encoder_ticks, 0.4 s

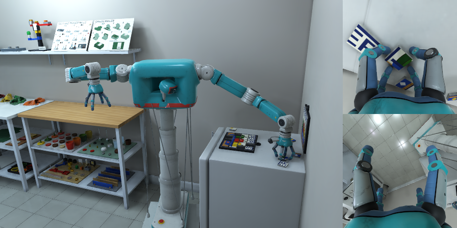R joints 49 83 -30 128 101 -102 -33, 335 -349 334, 0 0 -100, 0 100 0, 126, tips 0 -73 123, 72 0 123, 0 72 123, -72 0 123. L joints 8 61 -3 50 -115 75 -150, 308 718 16, 1 0 -100, -47 -88 0, 55, tips 0 34 123, 35 0 123, 0 -34 123, -35 0 123. Torso joints 593. Base. Camera 1764 307 756, -94 -15 -31, -14 99 -4
2610,2998,1705,3502,3199,887,1672,126,0,-73,123,72,0,123,0,72,123,-72,0,123,2139,2740,2010,2619,734,2906,347,55,0,34,123,35,0,123,0,-34,123,-35,0,123,593,0,0,2048

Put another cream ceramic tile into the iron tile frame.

2611,2997,1705,3502,3199,886,1672,126,0,-73,123,72,0,123,0,72,123,-72,0,123,2144,2736,2009,2604,736,2898,331,50,0,30,123,31,0,123,0,-30,123,-30,0,123,593,0,0,2048
